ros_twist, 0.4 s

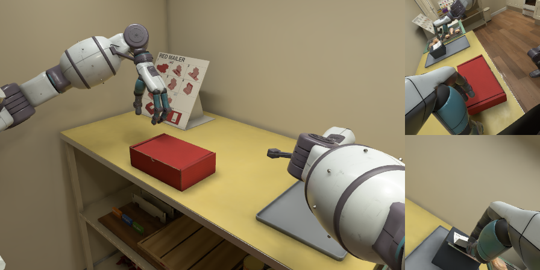R 923 -235 970, 59 3 -81, 81 3 59, 0, tips 22 48 152, 25 64 153, 9 54 80. L 773 358 997, -13 15 -98, -12 98 17, 61, tips 22 -17 153, 29 -99 155, 6 -99 155. Base. Camera 141 -510 1377, 66 64 -40, 70 -72 0

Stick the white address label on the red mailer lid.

right_twist: {linear: {x: 0.015, y: 0.002, z: 0.148}, angular: {x: 0.00, y: 0.00, z: 0.00}}
right_gripper: {position: 0.000}
right_thumb: {thumb_x: 0.003, thumb_y: 0.007, thumb_z: -0.003}
right_index: {index_x: 0.000, index_y: 0.000, index_z: 0.000}
right_middle: {middle_x: 0.000, middle_y: 0.003, middle_z: 0.000}
left_twist: {linear: {x: 0.000, y: 0.000, z: 0.000}, angular: {x: 0.00, y: 0.00, z: 0.00}}
left_gripper: {position: 0.061}
left_thumb: {thumb_x: 0.000, thumb_y: 0.000, thumb_z: 0.000}
left_index: {index_x: 0.000, index_y: 0.000, index_z: 0.000}
left_middle: {middle_x: 0.000, middle_y: 0.000, middle_z: 0.000}
cmd_vel: {linear: {x: 0.000, y: 0.000}, angular: {z: 0.000}}
